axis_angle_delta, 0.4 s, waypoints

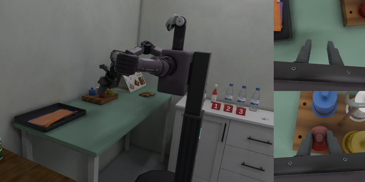R 568 50 98, 54 9 -84, 18 -98 0, 30. L 459 239 140, 53 -12 -84, -21 -98 0, 33. Base. Camera -240 1307 489, 38 -89 -25, -91 -41 8

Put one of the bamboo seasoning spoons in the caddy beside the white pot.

right position: -1.7 -0.5 2.9; rotation: 0.23 -0.79 0.56 0.9
left position: 0.0 0.0 0.0
base: 0.0 0.0 0.0
